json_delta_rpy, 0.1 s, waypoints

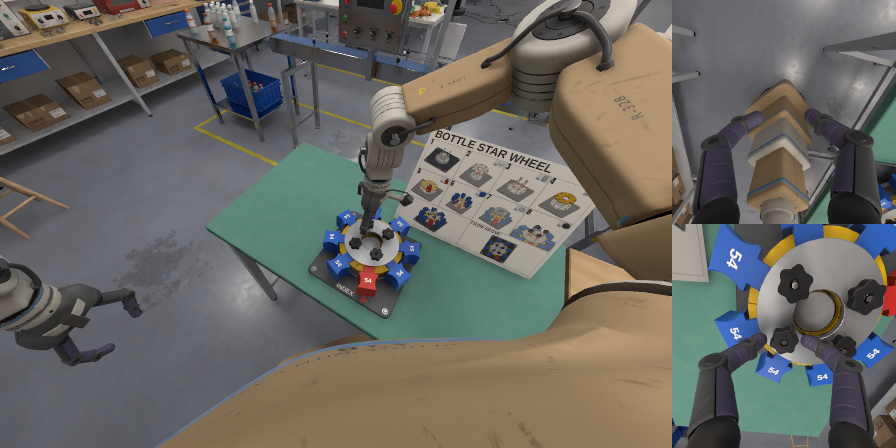R 408 -216 115, 0 0 -100, -74 67 0, 39, tips 0 -28 146, 0 28 147. L 289 347 153, 0 0 -100, 83 -56 0, 47, tips 0 32 146, 0 -32 146. Base. Head -17 54. Camera 87 -20 619, 55 -17 -81, -30 -95 0

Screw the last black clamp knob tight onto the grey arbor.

{"right": {"position": {"x": 0.1, "y": -0.8, "z": -0.6}, "rotation": {"roll": 0.0, "pitch": 0.1, "yaw": 26.0}, "thumb": {"thumb_x": 0.0, "thumb_y": 0.6, "thumb_z": 0.1}, "index": {"index_x": 0.0, "index_y": -0.1, "index_z": 0.1}}, "left": {"position": {"x": 0.0, "y": -0.3, "z": 0.0}, "rotation": {"roll": 0.0, "pitch": 0.0, "yaw": 0.3}, "thumb": {"thumb_x": 0.0, "thumb_y": -0.1, "thumb_z": 0.0}, "index": {"index_x": 0.0, "index_y": -1.0, "index_z": 0.0}}, "base": {"forward": -0.1, "left": -0.2, "turn_left": 0.0}, "head": {"pan": 0.1, "tilt": 0.0}}
